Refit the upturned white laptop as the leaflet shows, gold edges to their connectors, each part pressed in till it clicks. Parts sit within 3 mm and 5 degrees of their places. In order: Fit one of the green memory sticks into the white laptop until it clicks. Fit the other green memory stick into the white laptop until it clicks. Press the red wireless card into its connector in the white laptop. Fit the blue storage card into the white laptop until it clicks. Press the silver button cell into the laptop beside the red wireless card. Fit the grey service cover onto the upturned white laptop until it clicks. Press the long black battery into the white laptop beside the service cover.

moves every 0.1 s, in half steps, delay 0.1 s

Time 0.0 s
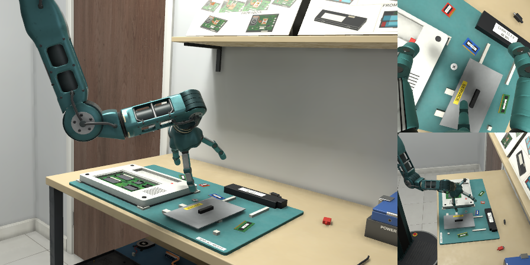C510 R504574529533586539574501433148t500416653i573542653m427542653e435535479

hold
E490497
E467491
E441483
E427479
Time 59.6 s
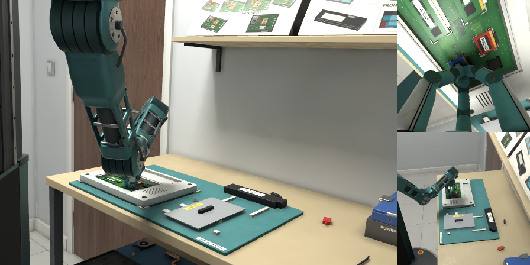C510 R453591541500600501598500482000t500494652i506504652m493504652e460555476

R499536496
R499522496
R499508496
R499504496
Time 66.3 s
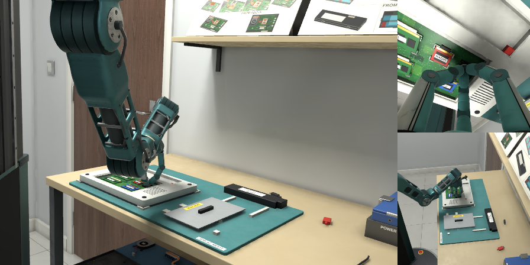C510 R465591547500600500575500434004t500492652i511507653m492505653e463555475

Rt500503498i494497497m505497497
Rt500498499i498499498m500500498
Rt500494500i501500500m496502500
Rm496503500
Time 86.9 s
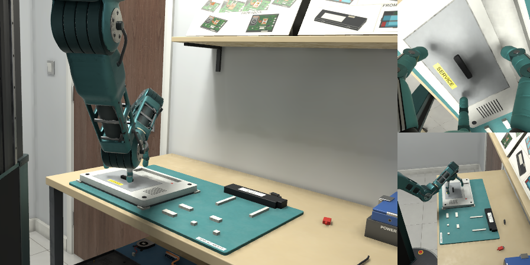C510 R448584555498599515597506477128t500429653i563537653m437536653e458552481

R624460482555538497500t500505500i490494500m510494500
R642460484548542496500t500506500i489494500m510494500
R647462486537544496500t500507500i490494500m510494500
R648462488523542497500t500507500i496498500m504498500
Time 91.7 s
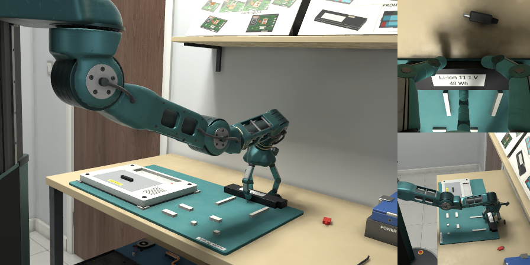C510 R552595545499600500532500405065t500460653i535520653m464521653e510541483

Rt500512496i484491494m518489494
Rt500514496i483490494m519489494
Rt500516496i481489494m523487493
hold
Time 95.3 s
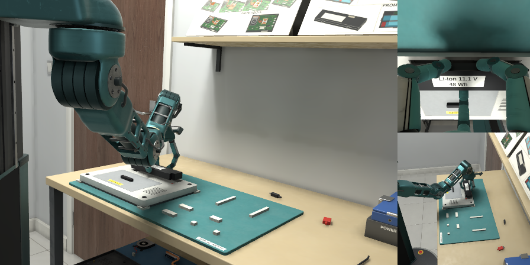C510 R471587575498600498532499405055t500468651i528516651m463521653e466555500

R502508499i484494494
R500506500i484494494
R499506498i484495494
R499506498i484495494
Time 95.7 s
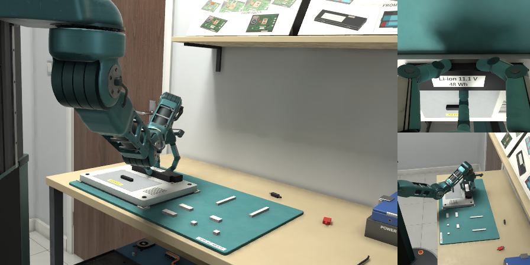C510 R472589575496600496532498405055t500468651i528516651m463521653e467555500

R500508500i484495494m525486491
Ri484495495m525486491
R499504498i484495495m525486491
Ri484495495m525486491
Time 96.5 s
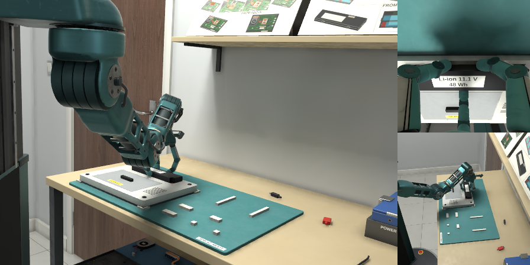C510 R472590575496600496532498405055t500468651i528516651m463521653e467556499

Rt500499500i501501500m499500500
Rt500498500i502501500m499500500
Rt500498500i502501500m499500499
Rt500496500i504502500m498501499
Rt500488501i511506501m495503499
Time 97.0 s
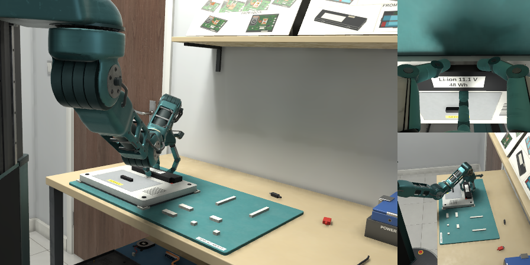C510 R472591575496600496532498405059t500466651i529517650m460523653e467556499

Rt500485502i513508502
Rt500486501i514508502m498501500
Rt500492501i511507502m502499500
R502496499t500501500i510506502m504498500
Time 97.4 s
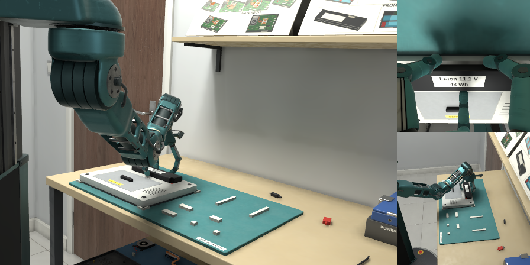C510 R472590575496600497532498405080t500450652i539523651m456525652e467556499

R502486499t500504500
R502474499i498499500
R499470498t500501500i500500499
R499478498t500505500i495497499m505497500
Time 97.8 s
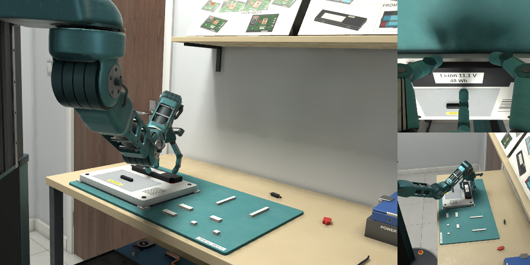C510 R472587574496600496532498405081t500453652i545526653m459524652e467555500

R497490497501500497500t500511500i492495500m510494500
R496498495t500512500i490494500m510494500
R496500495501500497500t500512500i490494500m510494500
R497498497t500512500i490494500m510494500
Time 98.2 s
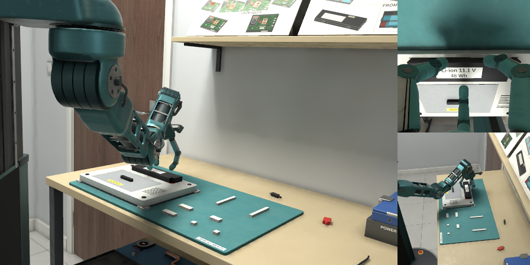C510 R471585574497600497532498405060t500464652i537522652m468518652e466555500

R496500495502500499500t500512500i490494500m510494500
R496500495502500499500t500512500i490494500m510494500
R498500494502500499500t500512500i490494500m510494500
R499500496501500497500t500510500i490494500m510494500
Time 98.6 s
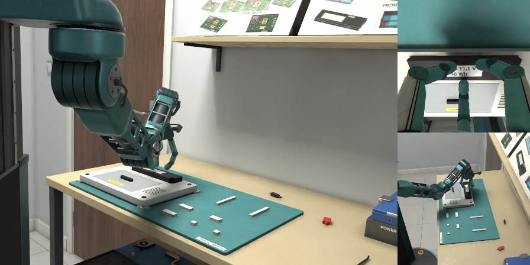C510 R470585573498600498532499405033t500479652i526515653m480512652e466556499

R496498495501500497500t500505500i489494500m504497500
R496498495t500503500i490494500m505497500
R496498495502500499500t500503499i497498498m504498498
R497502497t500501500i500500499m501500500
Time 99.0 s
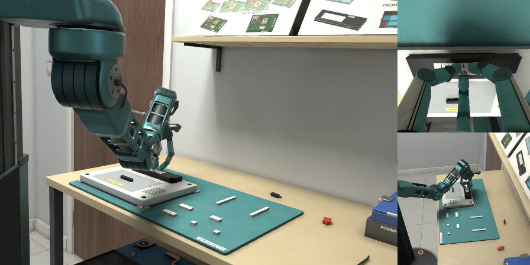C510 R470585572500600499532499405013t500487653i514508653m487507653e465557498

R499508498t500505500i496498500m504498500
R500512500i498499501
R500512500t500505500i497498500m504498500
R500512500t500505500i496497500m504497500
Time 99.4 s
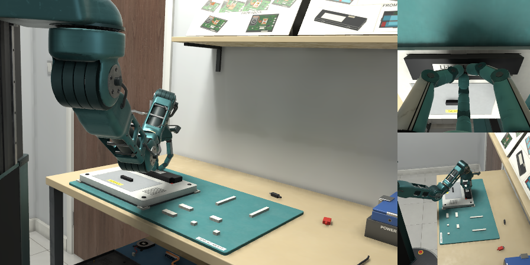C510 R470586572500600500532500405005t500491652i512507652m491505653e465559498

R500512500m504497500
Ri496498500m505497500
R502512499499500498500i495497499
Ri495497500
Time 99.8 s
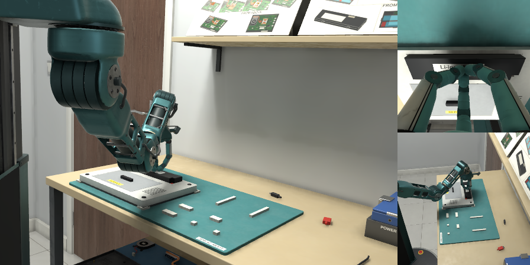C510 R469587572500600500532500405000t500493653i509505653m493504654e464559497

Rt500505498i496498498m506497497
Rt500509496i492495495m510494494
R502516499t500510495i489494493m513493493
R502524499t500511494i488493492m514492491
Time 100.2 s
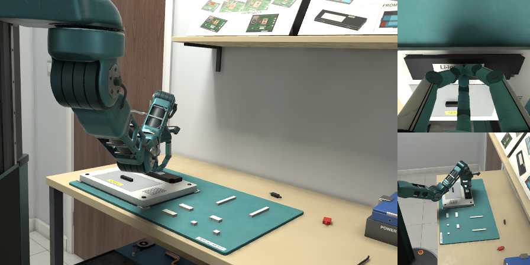C510 R469587572500600500532500405000t500494654i507504653m493504653e464559497

R502530499
R502536499
R502538499
hold
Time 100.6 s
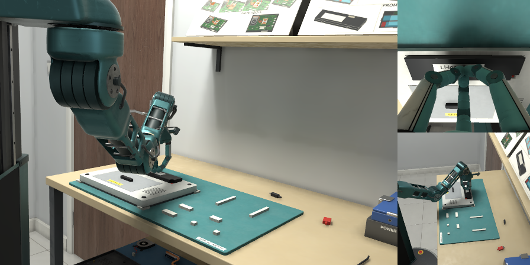C510 R469588572500600502532502405000t500494653i507504652m494504653e464560497

R503524501
R504508500
R504502499
R502502499
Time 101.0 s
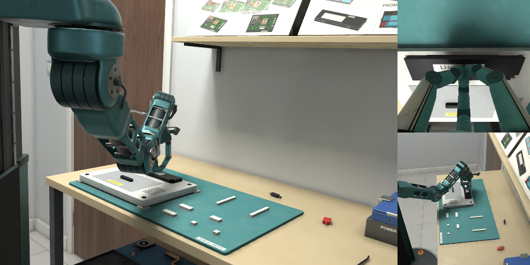C510 R469588572500600500532500405000t500494653i507504652m494504653e464560497

hold
hold
R500480496510498498500
R501452491521498498500t500510495i490494494m513493493
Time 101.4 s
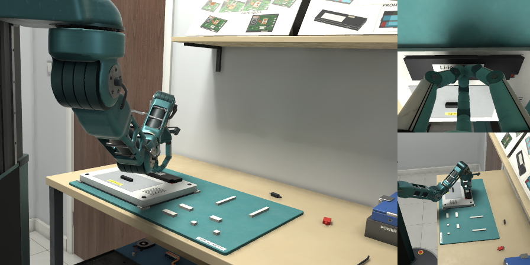C510 R470587572501600501532500405000t500494653i507504652m494504653e464560497

R498412475529496497500t500490503i506504502m495503502
R494386459533492496500t500454507i540523507m460523507
R494394453550492491500t500434503i563536501m438536501
R496422457566492488500t500442498i557533497m442534496
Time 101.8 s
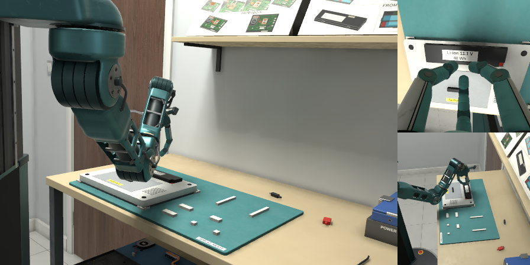C510 R469568567503597524536521409046t500467660i527515659m474515659e465564494

R496460467575494489500t500461492
R499486481572496491500
R500500489547500494500
R501500497
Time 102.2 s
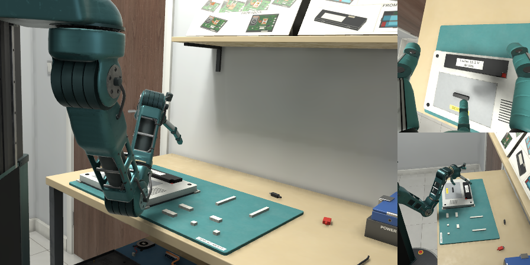C510 R468560562508573567542559431148t500416653i572542653m428541653e462580475

Rt500501500
Rt500501500
hold
hold
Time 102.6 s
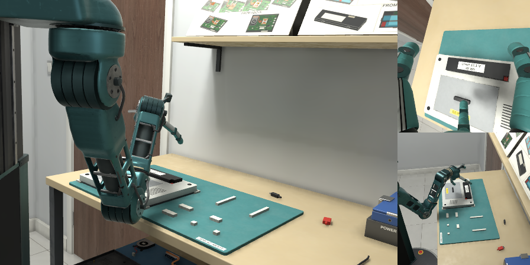C510 R468560562509571570542561433148t500416653i573542653m427542653e462583471

R501500497
hold
hold
hold
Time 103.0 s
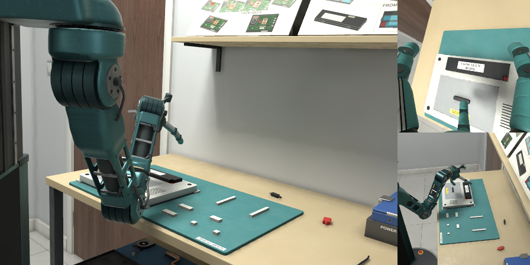C510 R469560562509571570542561433148t500416653i573542653m427542653e462583471

hold
hold
hold
hold
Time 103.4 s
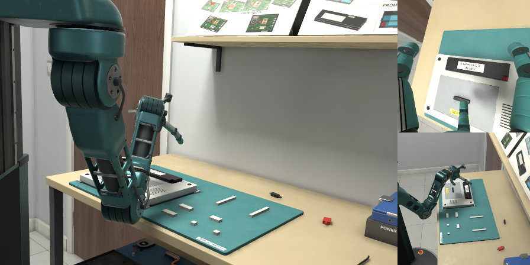C510 R469560562509571570542561433148t500416653i573542653m427542653e462583471

hold
hold
hold
hold
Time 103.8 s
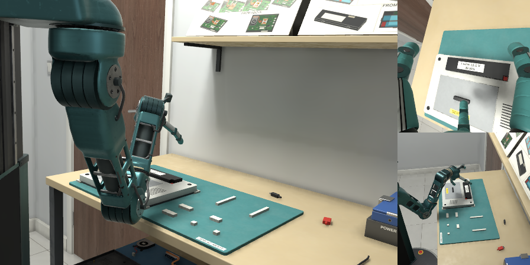C510 R469560562509571570542561433148t500416653i573542653m427542653e462583471

done
